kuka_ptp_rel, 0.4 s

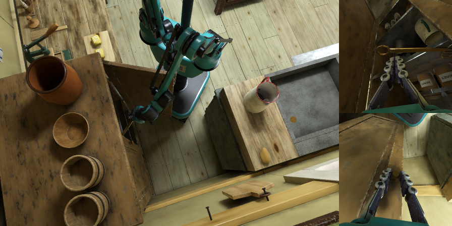R joints -59 5 162 -19 69 45, 267 59 59, 45 14 -88, -30 95 0, 25. L joints -12 37 147 30 77 -69, 542 -52 34, 12 -52 -85, 97 23 0, 0. Torso joints 158. Camera 691 275 1334, -20 -10 -97, -47 88 0

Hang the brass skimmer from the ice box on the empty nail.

R: GRIP(14.1)
L: PTP_REL {A1 -2.08, A2 -2.34, A3 -1.55, A4 -5.84, A5 -7.57, A6 16.81}
L: GRIP(17.1)
